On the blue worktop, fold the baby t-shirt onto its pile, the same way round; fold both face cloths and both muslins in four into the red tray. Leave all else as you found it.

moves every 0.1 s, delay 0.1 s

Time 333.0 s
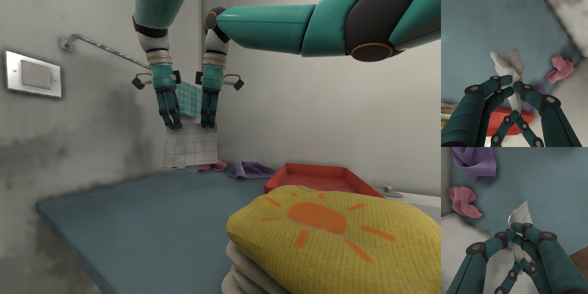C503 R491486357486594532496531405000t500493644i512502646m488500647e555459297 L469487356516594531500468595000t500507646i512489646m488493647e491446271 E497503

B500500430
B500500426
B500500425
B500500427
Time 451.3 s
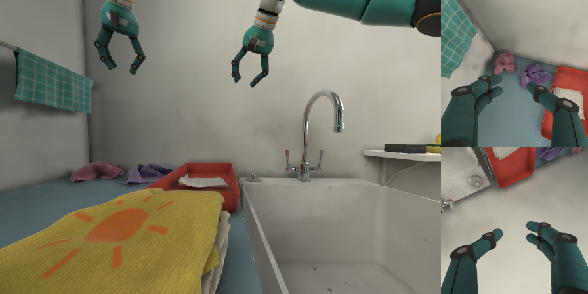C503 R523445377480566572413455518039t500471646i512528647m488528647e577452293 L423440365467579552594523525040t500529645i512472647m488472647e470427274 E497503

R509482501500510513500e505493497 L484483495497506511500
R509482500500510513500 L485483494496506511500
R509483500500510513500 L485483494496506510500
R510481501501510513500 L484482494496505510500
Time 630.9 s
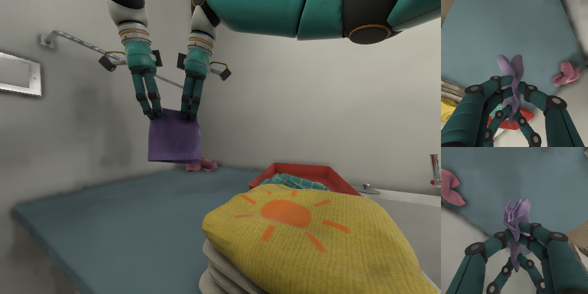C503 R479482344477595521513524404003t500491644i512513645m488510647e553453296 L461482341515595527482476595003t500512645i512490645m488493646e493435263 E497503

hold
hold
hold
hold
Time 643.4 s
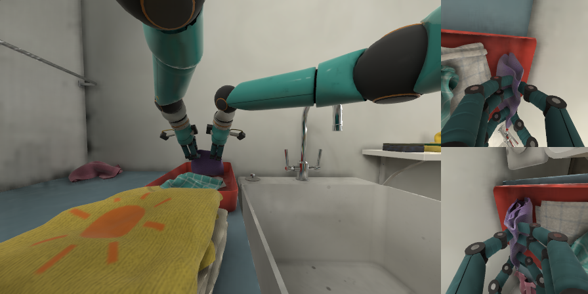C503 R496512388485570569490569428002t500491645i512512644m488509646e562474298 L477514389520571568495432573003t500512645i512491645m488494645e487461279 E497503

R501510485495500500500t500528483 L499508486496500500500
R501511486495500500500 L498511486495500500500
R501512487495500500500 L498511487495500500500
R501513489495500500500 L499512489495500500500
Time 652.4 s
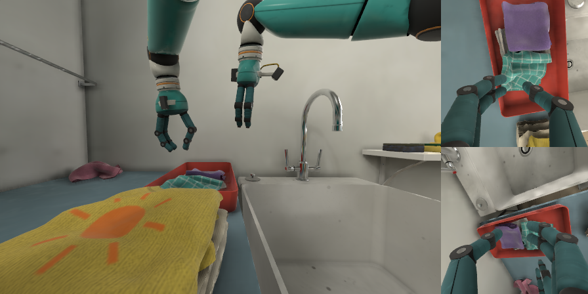C503 R518484352499596526464524410040t500471645i512528647m488528647e575453294 L471503353510598518596495473026t500522646i512479647m488479647e490446272 E497503

R504498498499501500500 L502502496500515503500e502498497
R502499499 L501501498501509502500e502499498
L501502499500503501500
hold
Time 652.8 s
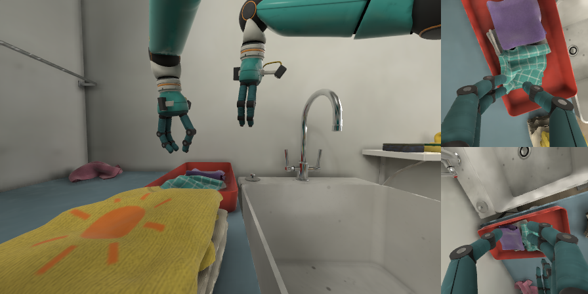C503 R519483351500597526463524410040t500471645i512528647m488528647e576453294 L471504352510598517590499457026t500522646i512479647m488479647e490446272 E497503

hold
R500500500
hold
R501499499500501500500 L500500500500504500500
R502498499 L501501498500510502500
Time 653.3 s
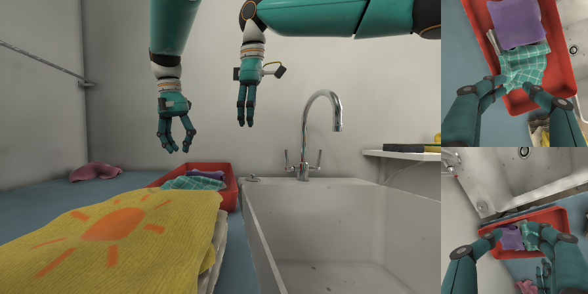C503 R519483351500597526463524410040t500471645i512528647m488528647e576453294 L472505352509598517590499456026t500522646i512479647m488479647e490446272 E497503

R502498499500502500500 L503503497500515503500
R502499499 L503503496501517504500
R502499499499501499500 L503503496500517504500
R501500499499501499500 L503502496500516503500e501496498
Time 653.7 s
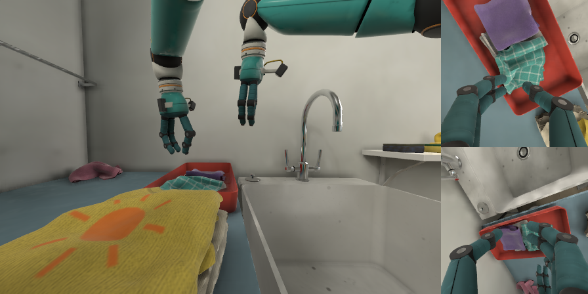C503 R520483351500597526461524411040t500471645i512528647m488528647e576452293 L472506350509598516580502440026t500522646i512479647m488479647e491447271 E497503

R499500500500501500500 L502503496500516503500
R500500500 L502503496500517503500
L503502496500517503500
L504503496500516503500
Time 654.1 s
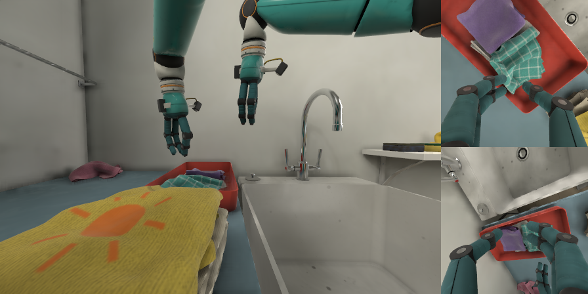C503 R520482351501597525460523411040t500471645i512528647m488528647e576452294 L474506349508599514559506420026t500522646i512479647m488479647e493446270 E497503

L504503496499516502500
L504503497499517502500
L504504497500517503500
L505504496500517503500
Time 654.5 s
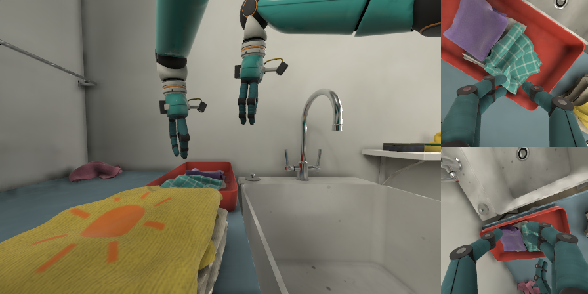C503 R520482351501597525460523411040t500471645i512528647m488528647e576452294 L475507347508599511540507409026t500522646i512479647m488479647e493446269 E497503

L504503496500516503500e502497497
L504503496500516503500
L504503496500517502500
L505505496499517502500
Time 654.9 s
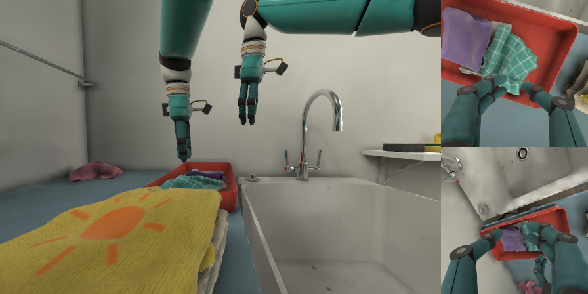C503 R520482351501597525460523411040t500471645i512528647m488528647e576452294 L477509345506599510516509402026t500522646i512479647m488479647e495446268 E497503

L505504497499517502500
L505504496499517502500
L505504496499516502500
L505504496499516502500
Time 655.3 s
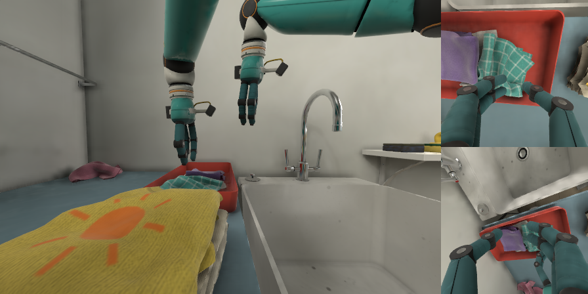C503 R520483351501597525460523411040t500471645i512528647m488528647e576452294 L479511344505600508490508401026t500522646i512479647m488479647e496447267 E497503

L505504496499517502500
L506505496500517501500e502497497
L506504497500516501500
L506504497499516502500
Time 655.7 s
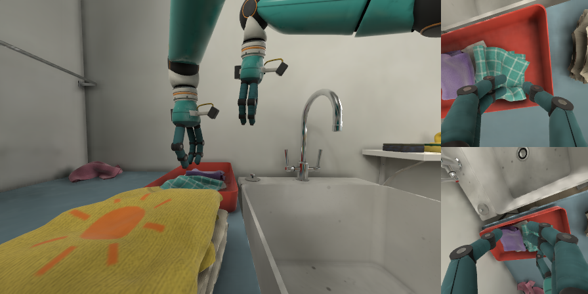C503 R520482351501597525460523411040t500471645i512528647m488528647e576452294 L481513342505600506465507407026t500522646i512479647m488479647e497447266 E497503

L506504496499517502500
L507505496499517501500
L506504497500515501500
L505503497500512501500
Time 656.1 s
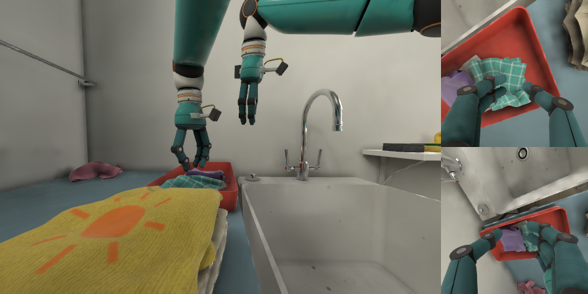C503 R520482351501597525460523411040t500471645i512528647m488528647e576452294 L484515340504600504443505418026t500522646i512479647m488479647e498448265 E497503

L503502498500507501500
hold
hold
hold
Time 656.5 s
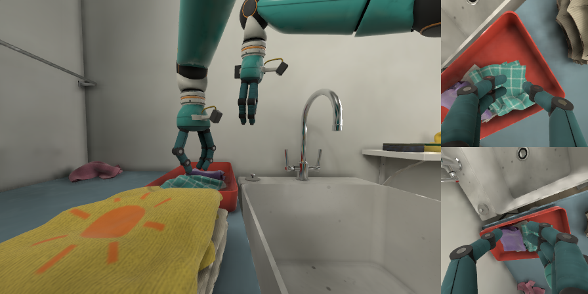C503 R520482351501597525460523411040t500471645i512528647m488528647e576452294 L485516339503600504433505426026t500522646i512479647m488479647e499449265 E497503

L500504500
L500509500
L500514499
L500518499
L500520499e501505500
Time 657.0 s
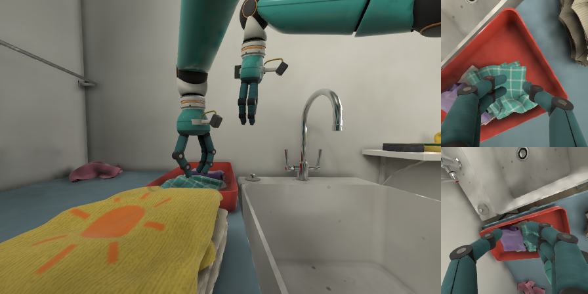C503 R520482351501597525460523411040t500471645i512528647m488528647e576452294 L485520339503600504434505425026t500522646i512479647m488479647e500451265 E497503

L500520499501500499500
L500519499
L501519499
L501516499e500504501
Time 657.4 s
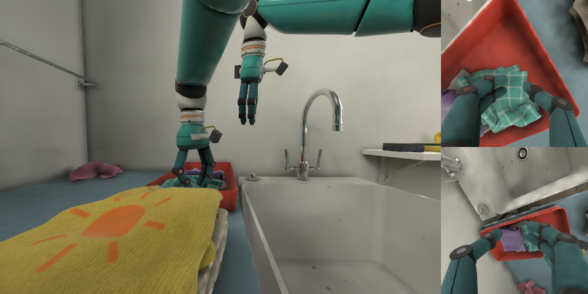C503 R520482351501597525460523411040t500471645i512528647m488528647e576452294 L485529338504600504434506425026t500522646i512479647m488479647e500454265 E497503

L500511499
L500505500
hold
hold
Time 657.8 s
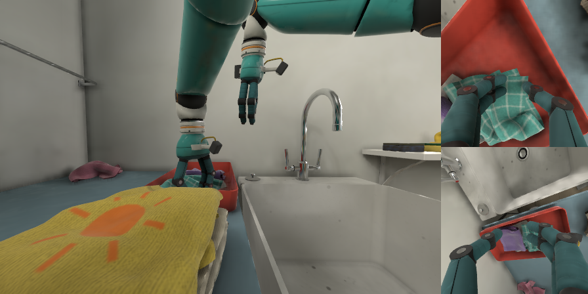C503 R520482351501597525460523411040t500471645i512528647m488528647e576452294 L485533338504600504434506425026t500522646i512479647m488479647e500455266 E497503

hold
L500501500
hold
L500501500
hold
hold
L500502500
hold
L500502500
Lt500501500
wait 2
Lt500496500i500505500m500505500
L501501501
Li500505500m500505500
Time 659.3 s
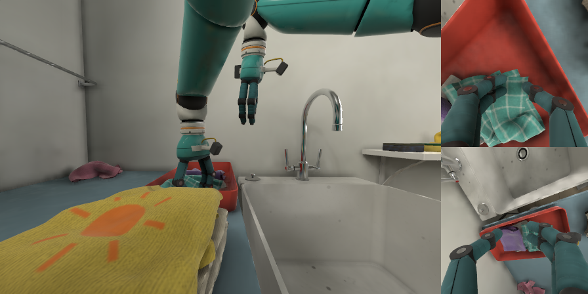C503 R520482351501597525460523411040t500471645i512528647m488528647e576452294 L486533338504600504434506425020t500519645i512482647m488482647e500455266 E497503

L501501502t500496501i500505500m500506500
L501501502t500496501i500505500m500505500
L501501502t500496500i500505500m500506500
L501501501t500495500i500506500m500506500
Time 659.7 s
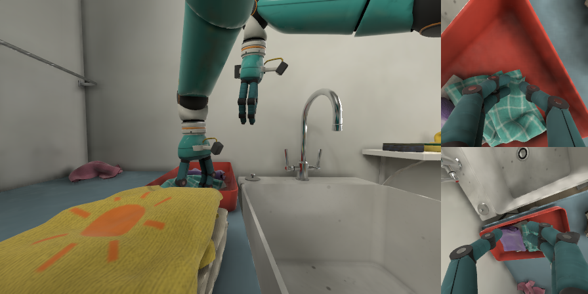C503 R520482351501597525460523411040t500471645i512528647m488528647e576452294 L486533339504600504434506425012t500515646i512486647m488487647e500455266 E497503

L501501501t500495500i500506500m500506500
L501501501t500495500i500506500m500506500
L501501501t500495500i500506500m500506500
Lt500494499i500506499m500507499
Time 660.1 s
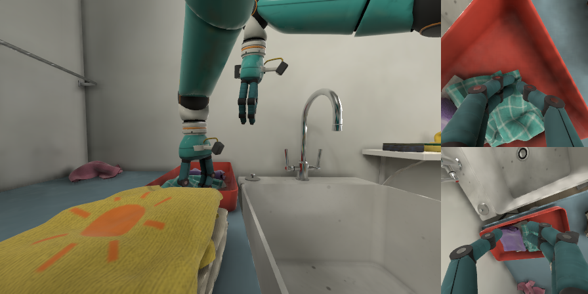C503 R520482351501597525460523411040t500471645i512528647m488528647e576452294 L486533339504600504434506425000t500510646i512493647m488492648e499455266 E497503

Lt500494500i500506500m500508499
L500502501t500493497i500506498m500507497
Lt500481490i500515492m500516492
Lt500471482i500524487m500523487
Lt500469480i500525485m500525485
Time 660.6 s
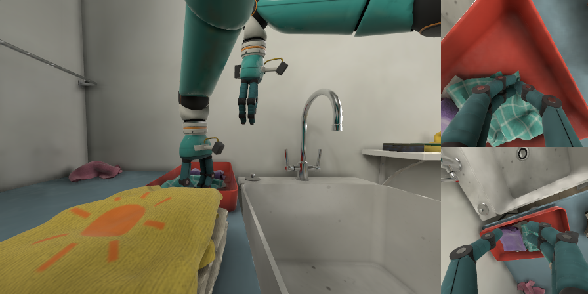C503 R520482351501597525460523411040t500471645i512528647m488528647e576452294 L487533340504600504434506425000t500508646i512496647m488497647e499455267 E497503

Lm500524486
Lt500471481i500524486
Lm500522487
hold
L499499500
L498497500
L497494501
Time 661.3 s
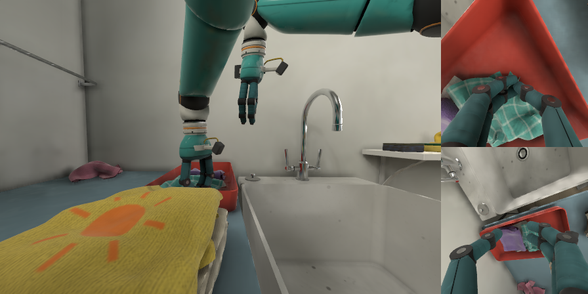C503 R520482351501597525460523411040t500471645i512528647m488528647e576452294 L487533339504600504434506425000t500506645i512497647m488499646e499455266 E497503

L496491502
L496489502
L497489501
L497490501
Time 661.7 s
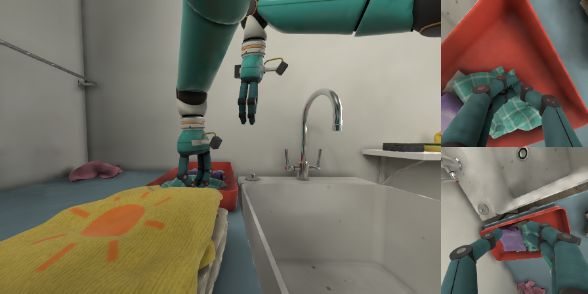C503 R520482351501597525460523411040t500471645i512528647m488528647e576452294 L485529340504600504434506425000t500506645i512497647m488500646e499454267 E497503

L497490501
L497492501
L498495501
L499498500
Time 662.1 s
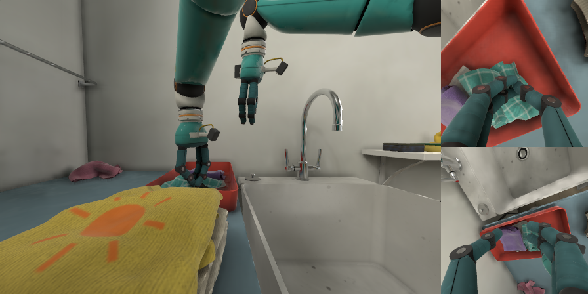C503 R520482351501597525460523411040t500471645i512528647m488528647e576452294 L484525340504600504434506425000t500506645i512497647m488500646e498452267 E497503

L500499500
hold
hold
Rt500504500i500496500m500496500 L499498501500497499500e497495501
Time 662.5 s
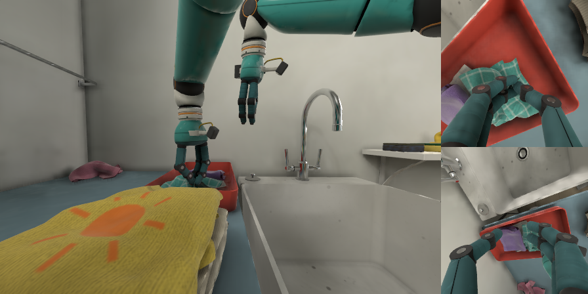C503 R520482351501597525460523411040t500471645i512528647m488528647e576452294 L484524341504600504434506425000t500506645i512497647m488500646e498452267 E497503

R500501500499499500500t500505500i500495500m500495500 L497496502500493499500
R499502499t500505500i500495500m500495500 L495493502500488498500
R499505499499499501500t500502500i500499500m500499500 L494494502499485498500
R498504499499498501500t500507498i500494498m500494498 L494491504500484498500
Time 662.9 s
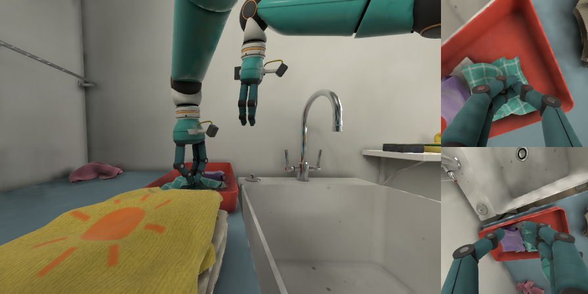C503 R520483350500597524461522410031t500476645i512524647m488524647e576453294 L482522341505600505447507416000t500506645i512497647m488500646e496450268 E497503

R498504499499498501500t500502500i500497500m500497500 L494492503500484497500
R497504498499498501500t500507498i500494499m500494499 L494493502499484497500
R497505498499499501500t500499501i500500501m500500501 L493492503499483498500e498503503
R497505498499499501500 L494493504499484498500
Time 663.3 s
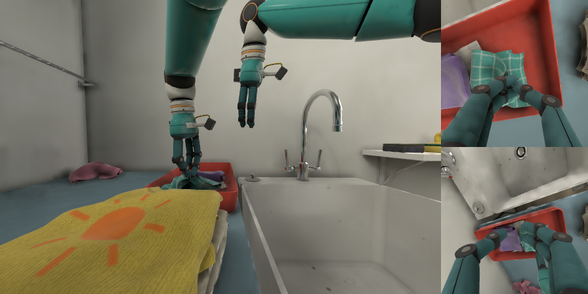C503 R519485350498597522464520409021t500481644i512519646m488519646e577454294 L479519343508600505469507405000t500505644i512496647m488500645e495450269 E497503

R497506498498498501500 L495494503499484497500
R497505498498498501500 L494492503500484497500
R496507498498497501500 L493494503499484498500
R495508497498497502500 L493495503499484498500
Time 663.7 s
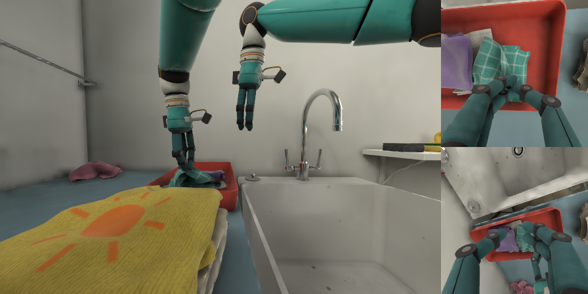C503 R517487349496598520466517407025t500478645i512521647m488520647e576456295 L477516344510599506493507400000t500505644i512496647m488500646e493449270 E497503

R494509497498497502500 L494496504499483498500t500473483
R493510497497496501500 L494496503499484497500
R492510496497496501500 L494496503498484497500
R491511496497496502500 L494496503498484497500
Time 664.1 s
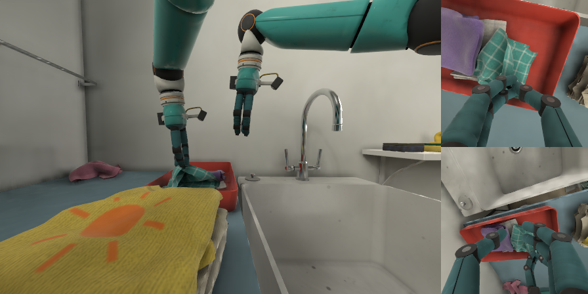C503 R514492347493599516471513405025t500478645i512521647m488520647e576458295 L474514346512599506518504402000t500504644i512496647m488500646e491449272 E497503

R490512496497496502500 L494496503499484498500e494495504
R490512496498497502500 L494495503499484498500
R489512496498497502500 L494496503499484497500
R489512496497496502500 L494497503498484497500
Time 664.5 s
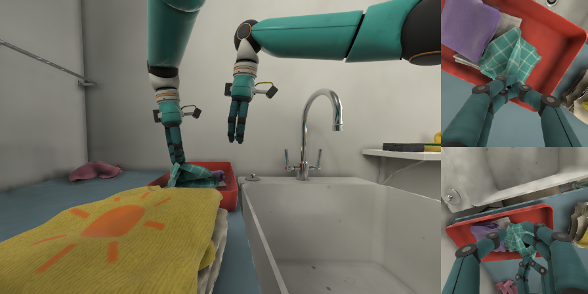C503 R510496346489599512475509404025t500478645i512521647m488520647e575461296 L472512347514599507539501408000t500504644i512496647m488500646e490447273 E497503

R488512496496495502500 L493497504498483497500
R486513496497495503500e493505502 L494497504498484497500
R484513496497495503500 L495498503498484497500t500478485e497507505
R484513496496495502500 L494497503498484498500m500517490
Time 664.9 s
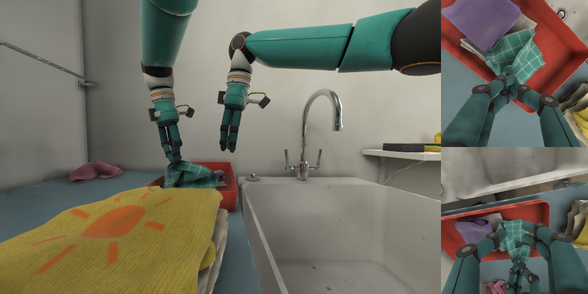C503 R505502344485599506482504402025t500478645i512521647m488520647e572464297 L469511349517598508560496420000t500501643i512496647m488504644e487448275 E497503

R483515496496496502500 L494498503497484497500
R480515495497496503500 L494497503498484497500
R479514495497495503500 L494498503498484497500
R478515495496495502500 L494498503498484497500
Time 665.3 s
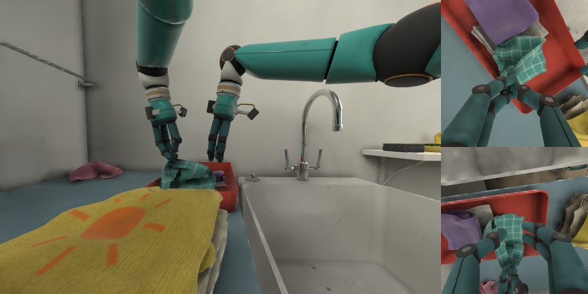C503 R496508342481598500489498401025t500478645i512521647m488520647e567468298 L467510350518598508577491437000t500501643i512496647m488504644e485449277 E497503

R478515496496495502500 L494497503498485497500
R482513497497496502500 L495498502498488498500
R487509497499497502500 L497499502499491499500
R493504498 L499500501499495499500
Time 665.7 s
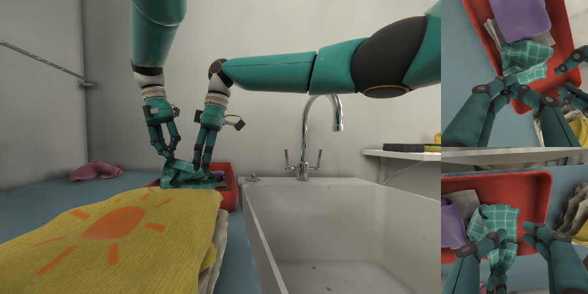C503 R488514340478597493495492400025t500478645i512521647m488520647e559472298 L465509351520598509588486455000t500501643i512496647m488504644e484449278 E497503

hold
L500500500500500500500
L500500500
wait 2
R500504501500501499500
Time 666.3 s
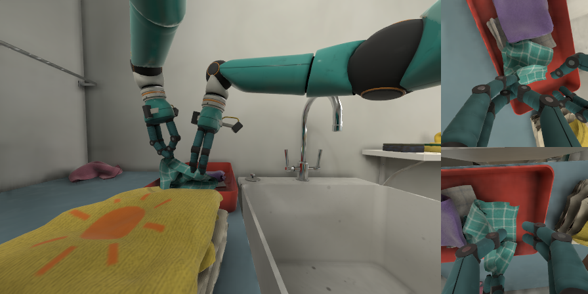C503 R487515340478597494496493400025t500478645i512521647m488520647e558473298 L464509352520597509589486457000t500501643i512496647m488504644e483449278 E497503

R499509501501501498500
R498514501501502497500
R498517502502503496500
R498519502503503496500
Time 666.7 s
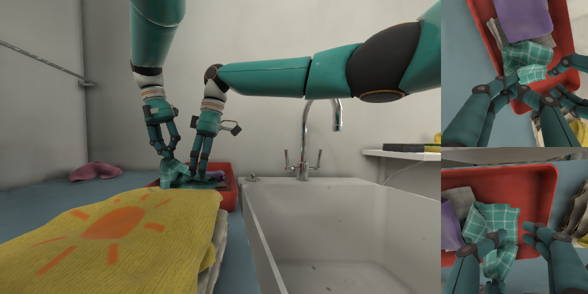C503 R486518340480598495494494400025t500478645i512521647m488520647e557474298 L464509352520597509589486457000t500501643i512496647m488504644e483449278 E497503

R498520502502503496500
R499519502502503496500
R499518502503503496500
R498515501502503497500
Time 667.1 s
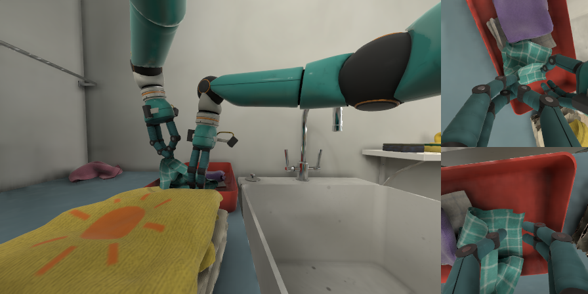C503 R486528341487599499489498401025t500478645i512521647m488520647e554478298 L464509352520598509589486457000t500501643i512496647m488504644e483449278 E497503

R499510501501502498500e497500500
R500505501
hold
hold
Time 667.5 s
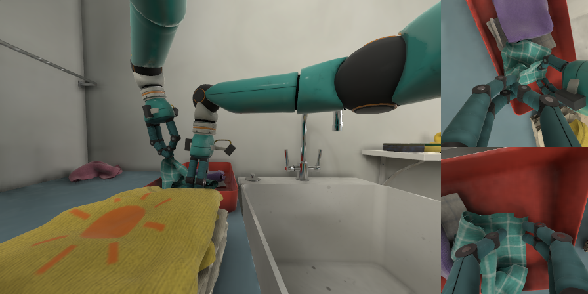C503 R486531342490599501486500401025t500478645i512521647m488520647e553478298 L464509352520598509589486457000t500501643i512496647m488504644e483449278 E497503

hold
hold
hold
hold
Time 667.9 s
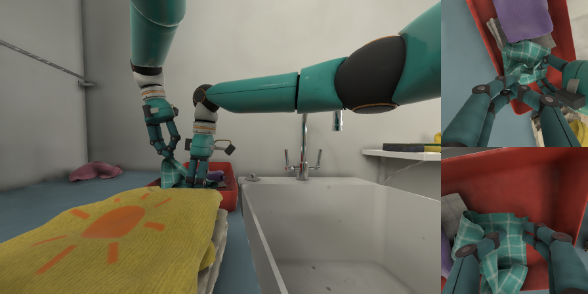C503 R486531342490599501486500401025t500478645i512521647m488520647e553478298 L464509352520597509589486457000t500501643i512496647m488504644e483449278 E497503

hold
R500501500
R500502500
hold
hold
